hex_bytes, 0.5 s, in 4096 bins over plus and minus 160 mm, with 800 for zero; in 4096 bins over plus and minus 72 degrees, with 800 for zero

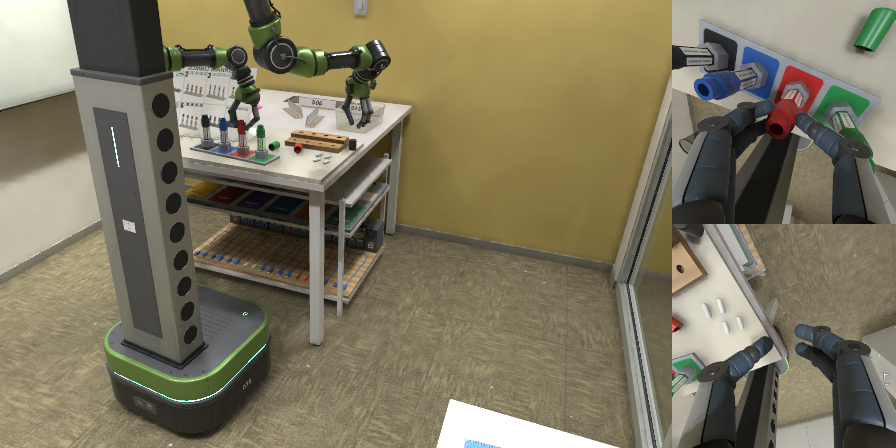R 78 500 1768, 0 100 0, 75 0 -67, 24, tips 0 -21 145, 12 20 147, -12 20 147. L -332 552 1890, -25 97 6, 94 25 -21, 23, tips 0 20 145, 12 -20 146, -12 -19 147. Base. Camera 1437, 1 45 89, 100 -2 0

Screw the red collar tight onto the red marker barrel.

800800800800800800D038008008008008008008008008007D57EE808806983E18F138007DA7F38008107FF80081C7F2800800800
